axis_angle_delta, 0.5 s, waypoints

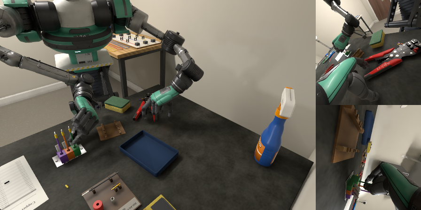R 568 -114 60, 56 -70 -43, 81 57 12, 0, tips 15 38 125, 16 55 126, 7 43 74, -9 40 66, -21 39 59. L 513 197 18, -1 -8 -100, 27 96 -8, 84, tips 15 3 124, 24 -96 125, 6 -96 125, -10 -40 66, -21 -39 60. Base. Camera 1059 -67 457, -76 36 -54, 43 90 0

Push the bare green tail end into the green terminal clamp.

right position: 0.0 0.1 -0.1; thumb: 0.1 0.8 -0.3; index: 0.1 -0.8 -0.3; middle: 0.0 0.0 -0.4; ring: 0.0 0.0 -0.3; little: 0.1 0.0 -0.3
left position: 0.0 -0.1 -0.2; rotation: -0.87 -0.16 -0.47 0.6; gripper: 8.2; thumb: 0.1 -0.2 0.1; index: 0.0 0.0 0.0; middle: 0.0 0.0 0.0; ring: 0.0 0.0 0.0; little: 0.1 0.0 0.0
base: 0.0 0.0 0.0
